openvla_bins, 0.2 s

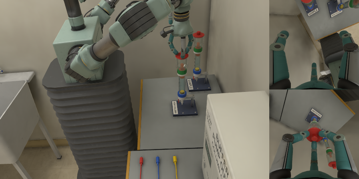R 202 -159 1036, 12 79 60, -1 -60 80, 31, tips 0 -23 147, 20 12 146, -21 12 146. L 163 -362 1175, 12 79 60, 3 60 -80, 142, tips 0 82 147, 71 -41 147, -71 -41 147. Base. Camera 844, -12 -79 -60

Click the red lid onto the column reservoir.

127 123 124 128 128 128 99 128 119 128 136 132 128 120 133 128 128 128 128 128 128 128 255 128 128 128 128 128 128 128 128 128 128 128 128
